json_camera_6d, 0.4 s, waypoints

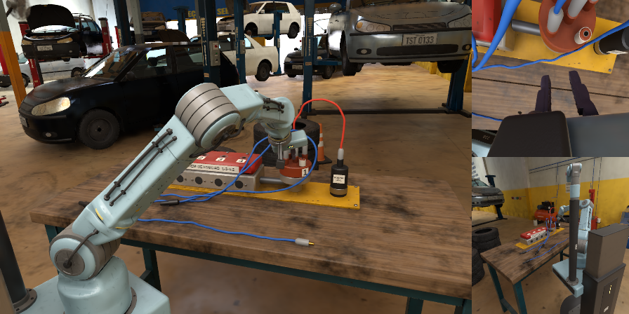R 150 3 1043, 20 63 75, 97 -24 -6, 27. Base. Camera 529, -5 -94 -33
{"arm": {"position": [0.150, 0.003, 1.043], "rotation": [-0.136, -0.739, 0.659, 0.970, -0.236, -0.065], "gripper": 0.027}, "base": [0.000, 0.000, 0.000]}

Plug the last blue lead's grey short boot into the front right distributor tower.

{"arm": {"position": [0.151, 0.050, 0.980], "rotation": [-0.395, -0.416, 0.819, 0.877, -0.437, 0.201], "gripper": 0.030}, "base": [0.000, 0.000, 0.000]}
